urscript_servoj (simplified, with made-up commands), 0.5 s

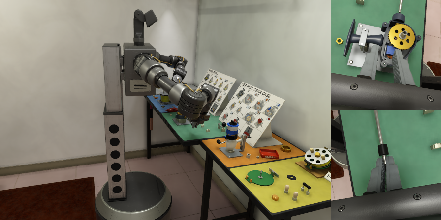R joints 55 65 -69 128 -65 3 -131, 354 -254 60, -7 53 -85, 99 14 0, 4. L joints 75 29 -104 135 -34 -34 -91, 338 -6 88, 10 -70 -71, -99 -14 0, 24. Torso joints 725. Base. Camera -48 -1564 642, 16 93 -34, 99 -16 2
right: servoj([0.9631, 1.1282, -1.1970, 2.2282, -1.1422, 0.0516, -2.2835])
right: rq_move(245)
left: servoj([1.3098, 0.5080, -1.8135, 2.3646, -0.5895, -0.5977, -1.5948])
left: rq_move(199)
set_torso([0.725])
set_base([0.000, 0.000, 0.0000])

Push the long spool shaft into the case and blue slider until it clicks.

right: servoj([0.9628, 1.1288, -1.1968, 2.2278, -1.1414, 0.0525, -2.2847])
right: rq_move(255)
left: servoj([1.2421, 0.5180, -1.8139, 2.3229, -0.5554, -0.6022, -1.6862])
set_base([0.000, 0.000, 0.0004])
